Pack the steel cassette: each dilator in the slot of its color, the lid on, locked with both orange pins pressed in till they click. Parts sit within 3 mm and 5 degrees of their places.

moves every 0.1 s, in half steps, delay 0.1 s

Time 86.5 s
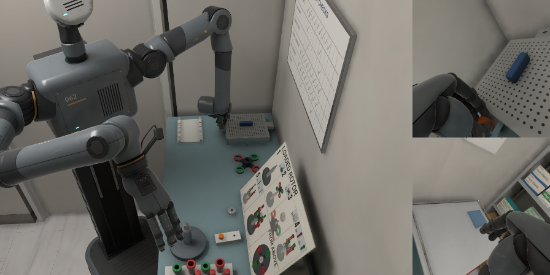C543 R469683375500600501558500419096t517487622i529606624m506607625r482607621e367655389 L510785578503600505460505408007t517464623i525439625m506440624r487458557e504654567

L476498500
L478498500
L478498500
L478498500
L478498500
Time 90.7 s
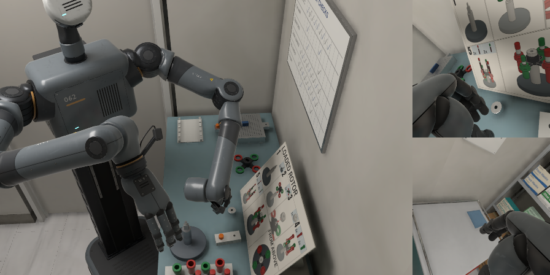C543 R469683375500600501558500419096t517487622i529606623m506607625r482607621e367655389 L506776451501600502442502419022t517472623i525433625m506434625r487460566e512694506

L498518429498506502500
L498528451496504499500
L500530476496504499500
L501524494
L502514502
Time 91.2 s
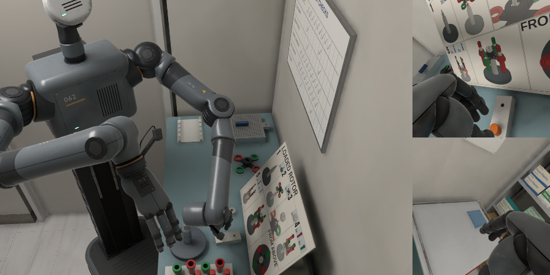C543 R469683374500600501558500419096t517487622i529606623m506607625r482607621e367655389 L505782433500600500438500421022t517472623i525433625m506434625r487460566e504698491

hold
L500500502
hold
hold
L500508502
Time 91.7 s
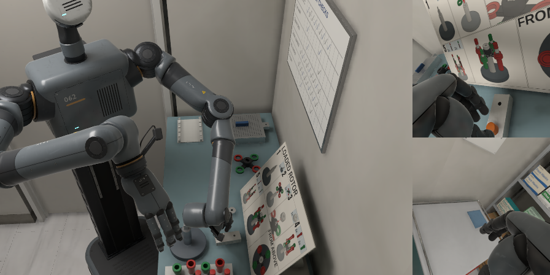C543 R469683375500600501558500419096t517487622i529606623m506607625r482607621e367655389 L506784433500600500438500422022t517472623i525433625m506434625r487460566e504698491

L498518502
L498524502
L500526502
L500520500
L498512500
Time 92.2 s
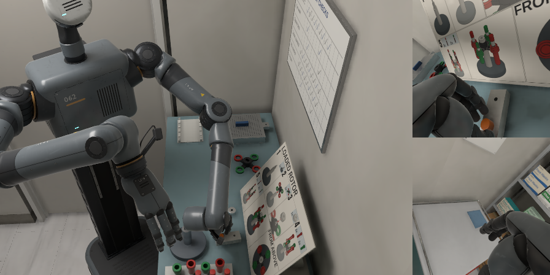C543 R469683375500600501558500419096t517487622i529606624m506607625r482607621e367655389 L505789434500600500438500421022t517472623i525433625m506434625r487460566e502700490

L500506500
hold
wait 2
Lt500496501i499506500m500506500
hold
Lt500495500i499506500m500506500
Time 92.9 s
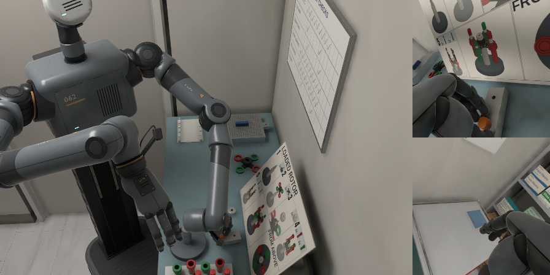C543 R469683375500600501558500419096t517487622i529606624m506607625r482607621e367655389 L505790433500600500438500422020t517472624i525435625m506435625r487460566e501701490

Lt500494500i499506500m500506500
Lt500494500i499507500m500506500
Lt500494498i500504498m500503498
Lt502483493i499508496m500507495r500500498
L498502500502500500500t503473488i499513494m500511493r500500497
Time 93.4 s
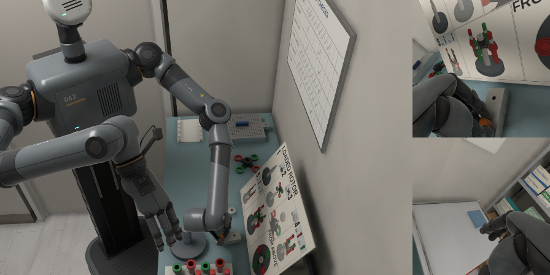C543 R469683375500600501558500419096t517487622i529606624m506607625r482607621e367655389 L506790434500600500438500421010t517468625i525441626m506442626r487460566e501701490

L498498500t504471487i499514494m500513493r500500497
L500494500t503473489i499515494r500500497
L500484500r500500497
L500470502r500500497
L503454507r500500497
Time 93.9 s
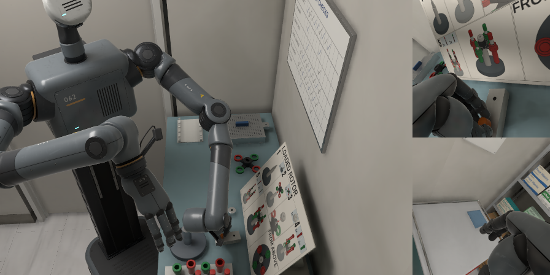C543 R469683375500600501558500419096t517487622i529606623m506607625r482607621e367655389 L505789433500600501438500421008t517466623i525441625m506442624r487460562e501701489

L506442515
L512446535r500499498
L524462561
L533480583
L537492593502500498500r500499499
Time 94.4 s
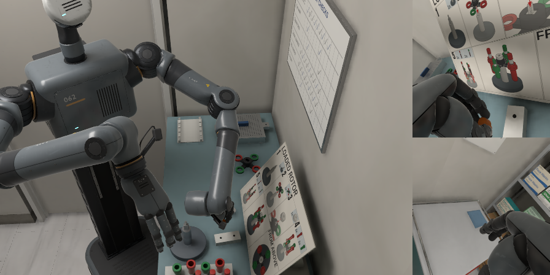C543 R469683374500600501558501419096t517487622i529606624m506607625r482607621e367655389 L508776441500600500438500422008t517465623i525441625m506442624r487459558e510693499

L538498600e526480586
L538500600
L538498600
L538498600
L538498598
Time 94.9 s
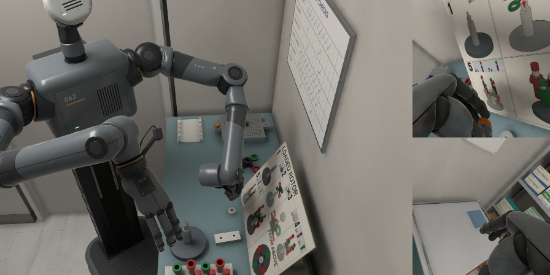C543 R469683375500600501558500419096t517487622i529606624m506607625r482607621e367654389 L519775468501600501438501422008t517465623i525441625m506442624r487458557e517686523

L538498600502500500500
L538498600
L538498598
L540496600502500498500
L538496598
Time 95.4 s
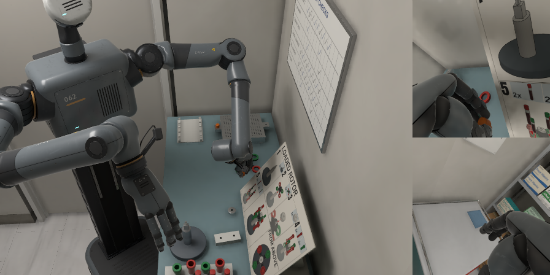C543 R469683375500600501558500419096t517487622i529606624m506607625r482607621e367654389 L529774496501600502438502422008t517466623i525441625m506442624r487458557e516673544

L538498600
L538498600
L540498598
L538498598
L538496600
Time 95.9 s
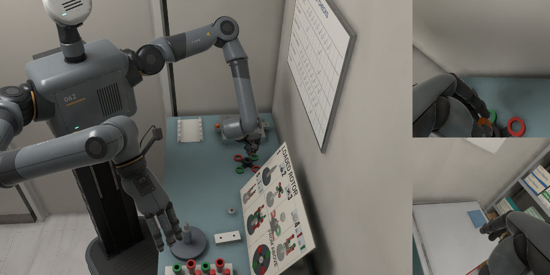C543 R469683375500600501558500419096t517487622i529606623m506607625r482607621e367654389 L541773526502600502438503422008t517466623i525441625m506442624r487458557e509657560

L538496600502498498500
L538498598
L538498598
L540496600
L538496600
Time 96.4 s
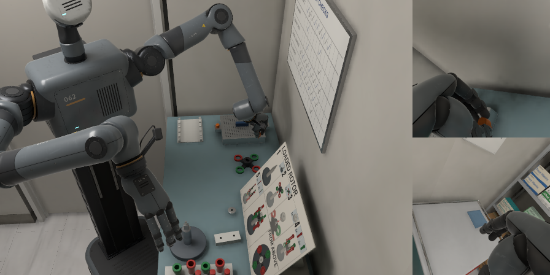C543 R469683375500600501558500419096t517487622i529606623m506607625r482607621e367654389 L551773551502600503438504421008t517466623i525441625m506442624r487458557e505651564

L538498598
L537502595
L532510578502500498500
L523522557
L511528532
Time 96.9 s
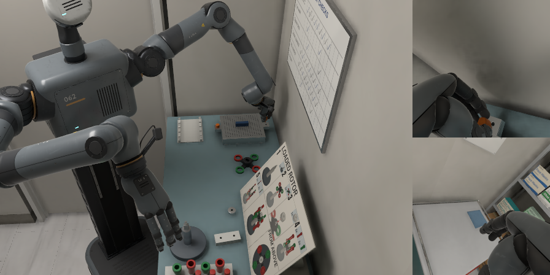C543 R469682375500600501558500419096t517487622i529606623m506607625r482607621e367654389 L561773577502600504438505422007t517465623i525441625m506442624r487458557e503650566

L504526513500500498500
L500518502
hold
L500500500
hold
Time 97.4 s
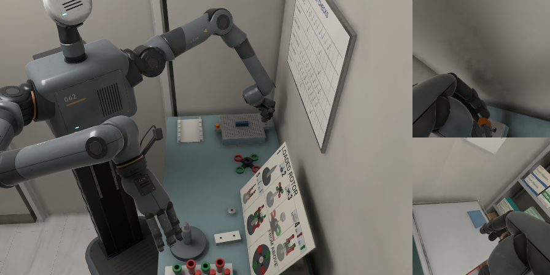C543 R469683375500600501558500419096t517487622i529606623m506607625r482607621e367654389 L562779581503600504438505422007t517465623i525441625m506442624r487458557e505655565

hold
L500502498
L502506498
L502508500
L500510500
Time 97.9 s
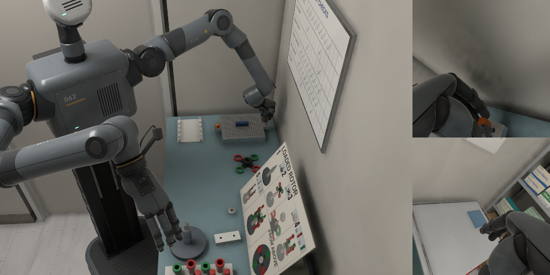C543 R469683375500600501558500419096t517487622i529606624m506607625r482607621e367654389 L563780581503600504438505422007t517465623i525441625m506442624r487458557e505655565

L498512500t505474489i499516494r500499499
L500512500
L500510500
L500510500
L500512500
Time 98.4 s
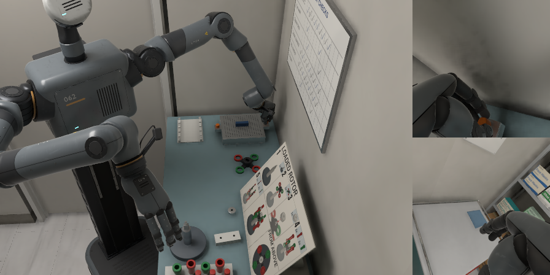C543 R469682375500600501558500419096t517487622i529606624m506607625r482607621e367654389 L563783581503600504438505422007t518465623i525441625m506442624r486457556e506658565

L500516500
L500518500
L502518500
L500518498
L500522498
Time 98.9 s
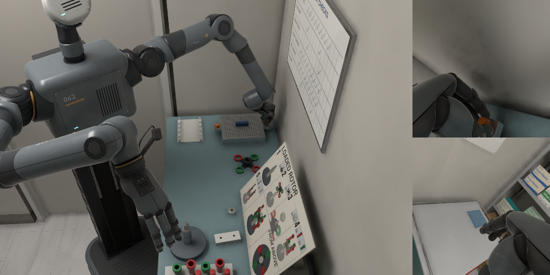C543 R468683374500600501558500419096t517487622i529606623m506607625r482607621e367654389 L563784581503600505438506422007t518465623i525441625m506442624r486457556e507660564

L500526498
L500530498t502473489i499515494
L502530500
L504504501
hold
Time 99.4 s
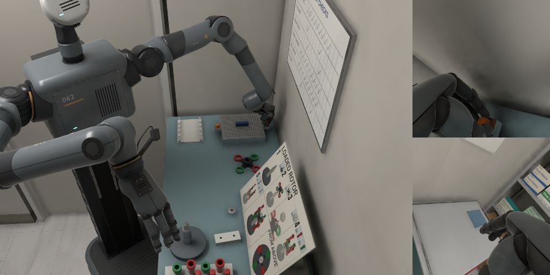C543 R467683374500600501558500419096t517487622i529606624m506607625r482607621e367654389 L562785581504600504438506422007t518465623i525441625m506441624r486457556e507661564

hold
L502506500
hold
hold
L500502500
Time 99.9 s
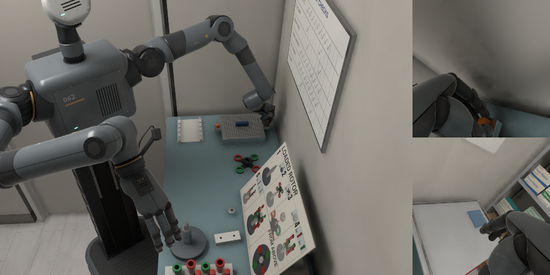C543 R468682374500600501558500419096t517487622i529606624m506607625r482607621e367654389 L563785581503600504438505422007t517465623i525441625m506441624r486457556e507661564

L500500500
hold
hold
hold
Lt501486495i499508497m500507497
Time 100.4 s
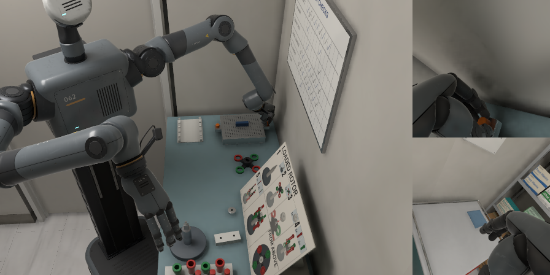C543 R469683375500600501558500419096t517487622i529606624m506607625r482607621e367654389 L563785581503600504438505422007t517465623i525441625m506441624r486457556e507660564

Lt500501500i500501500m500501500
Li500499500m500499500
Lt500501500i500498500m500498500
Lt500501500i500498500m500497500
Lt500502500i500498500m500497500
Lt500508500i501492500m500491500r500501504
L500500500t500510500r500501505
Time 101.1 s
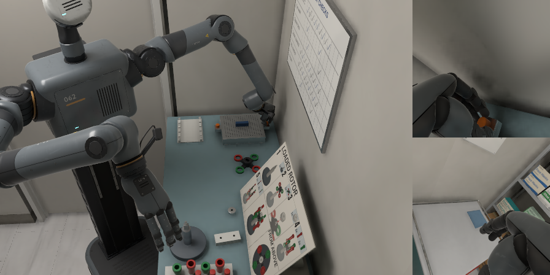C543 R469683375500600501558500419096t517487622i529606624m506607625r482607621e367654389 L563785581503600504438505422014t517468623i525438625m506438625r486457556e507660564

Lt500510500m500495500r500501505
Lt500506500r500501505
Lr500501505
Lr500501504
L500498500
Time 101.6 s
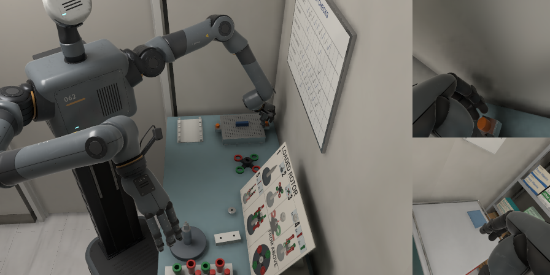C543 R469683375500600501558500419096t517487622i529606623m506607625r482607621e367654389 L563785581503600504438505422031t517478623i526430625m506431625r487459564e507660564

L500492500t499500501
L498478500t500498501
L494462499t500497500
R498500500 L483448491
L468436483
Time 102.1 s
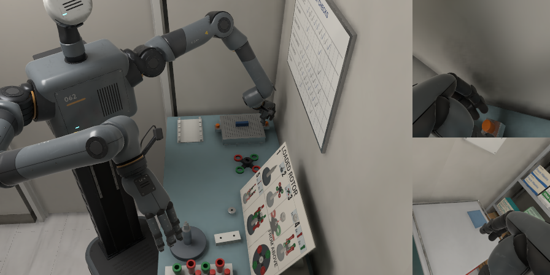C543 R469683375500600501558500419096t517487622i529606624m506607625r482607621e367654389 L562781581503600504438505422030t517478624i526430625m506431625r487460566e506656565

L453436468t500499500
L437446451
L429456441
L426462435
L424466435
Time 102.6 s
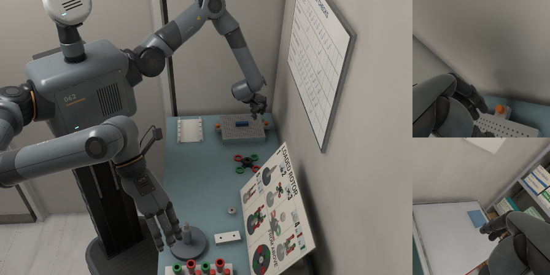C543 R469683375500600501558500419096t517487622i529606624m506607625r482607621e367654389 L548765570504600504438506422029t517476624i526430625m506431625r487460566e498639567

L422466432500500502500
L424466435
L427468437
L438472447e487490506
L457482464
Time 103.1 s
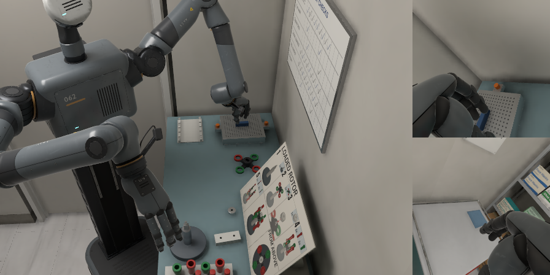C543 R469683375500600501558500419096t517487622i529606623m506607625r482607621e367654389 L528755552503600504438506422029t517476624i526430625m506431625r487460566e493631566

L475490480
hold
hold
hold
hold
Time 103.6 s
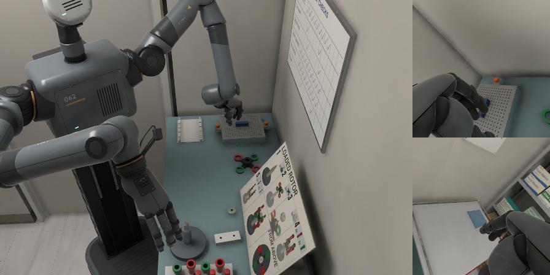C543 R469683375500600501558500419096t517487622i529606624m506607625r482607621e367654389 L522753547503600504438505422029t517476624i526430625m506431625r487460566e491631567

hold
hold
hold
hold
hold
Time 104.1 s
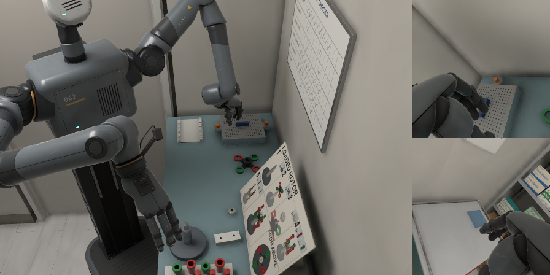C543 R469683375500600501558500419096t517487622i529606624m506607625r482607621e367654389 L521753547503600504438505422029t517476624i526430625m506431625r487460566e491631567

hold
hold
hold
hold
hold
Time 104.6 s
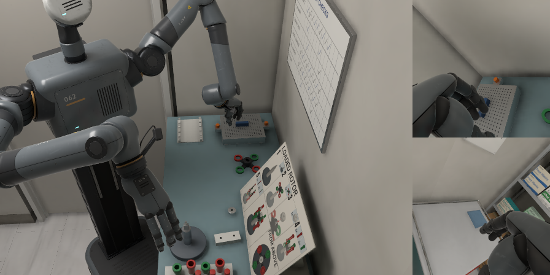C543 R469683375500600501558500419096t517487622i529606623m506607625r482607621e367654389 L522753547503600504438505422029t517476624i526430625m506431625r487460566e491631567

done
